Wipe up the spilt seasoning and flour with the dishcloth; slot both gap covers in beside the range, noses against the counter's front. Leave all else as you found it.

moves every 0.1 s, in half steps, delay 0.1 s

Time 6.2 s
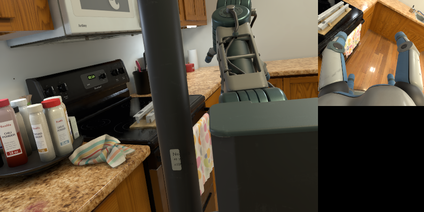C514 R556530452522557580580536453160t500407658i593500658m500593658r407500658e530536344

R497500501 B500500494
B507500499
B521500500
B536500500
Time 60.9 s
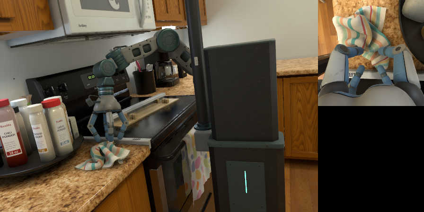C514 R439584484494596474466522591062t500460658i540500657m500540657r460500658e506502527

R499530497499502502500
R497524497
R494516493
R492508486
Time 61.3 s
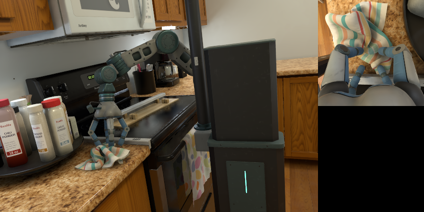C514 R438589484493596474467522592062t500460658i540500657m500540657r460500658e505504526

R490502481
R489498479
R488494476
R488482480
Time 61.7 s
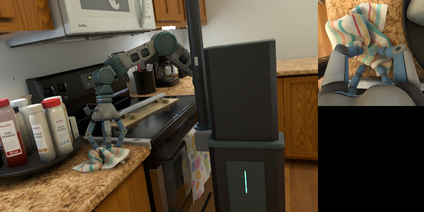C514 R436590480493596474467522592062t500460658i540500657m500540657r460500658e503505524

R491470486i501500500m500501500r499500500
R494456500502500501500
R498448510503502499500t500499500
R499450530505504498500
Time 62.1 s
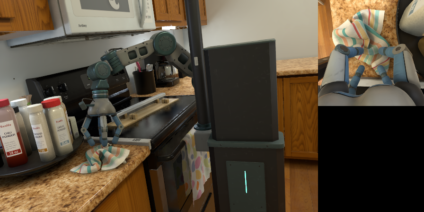C514 R434581479493597475467521592063t500459658i541500657m500541657r459500658e502504522

R500458545508506497500i501500500m500501500r499500500
R500466560512508496500t500499500
R502470567514508497500t500499500i501500500m500501500r499500500
R502472572514508497500
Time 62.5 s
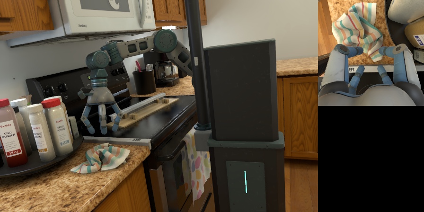C514 R434573490494598483473515595065t500458658i542500657m500542657r458500658e504502525

R501474574512508496500
R501478565512508496500
R500480554511508498500
R500486539509506499500e502504511
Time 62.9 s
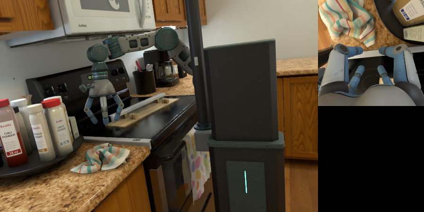C514 R434568504495600492479507597065t500458658i542500657m500542657r458500658e506501529

R501490526505504498500
R499496513
hold
hold
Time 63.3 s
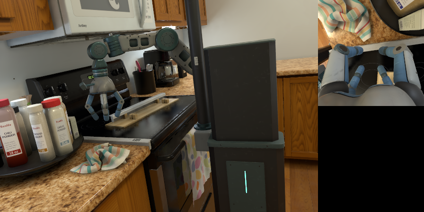C514 R434567508496600494481505598065t500458658i542500657m500542657r458500658e506501530

hold
hold
B504500499
B514500498
B528500495
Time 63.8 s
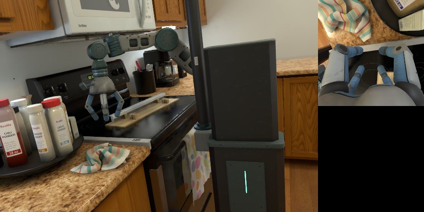C514 R435567509496600494480505598065t500458658i542500657m500542657r458500658e507501533

B541500492
B551499489
B557499489
B558499490
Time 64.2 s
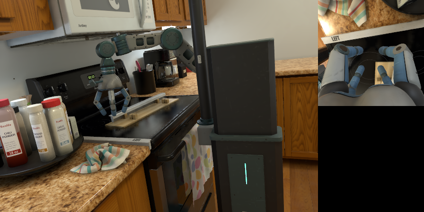C514 R441567527496600494483505598065t500458658i542500657m500542657r458500658e513501547

B555500492
B547500492
B536500493
B522500495
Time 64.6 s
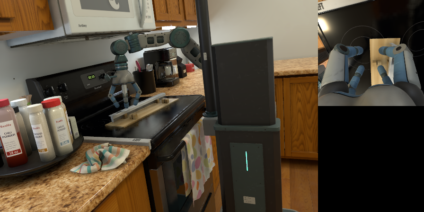C514 R451567553496600494485506599065t500458658i542500657m500542657r458500658e523501571

hold
hold
R499500502500508500500 B500500500
R501500513500518500500
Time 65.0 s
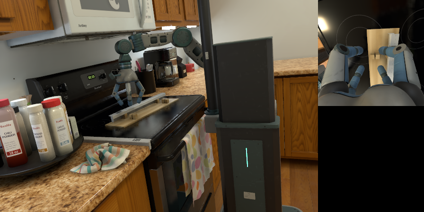C514 R453567558496600494487505599065t500458658i542500657m500542657r458500658e526501577

R501500526500532500500
R500500528500546500500
R500500534501558498500
R500500543501566498500
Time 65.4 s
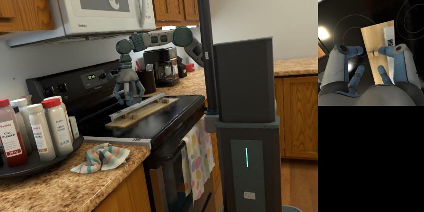C514 R453567564495600495514506599065t500458658i542500657m500542657r458500658e528500579

R500502543503570499500
R500502543503570499500
R500500543503570499500
R500502545500570500500
